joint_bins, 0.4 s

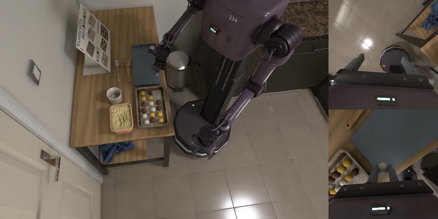R joints -47 22 5 115 -13 -57 97, 238 -330 865, 18 -15 -97, -94 -33 -12, 27. L joints -5 -1 6 96 -18 -92 12, 423 240 912, 0 0 -100, 0 -100 0, 110. Torso joints 932. Base. Camera 824 379 2014, -33 -36 -87, -74 68 1

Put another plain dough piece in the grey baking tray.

184 96 97 114 147 68 136 59 128 128 128 129 128 127 128 255 127 128 128 128
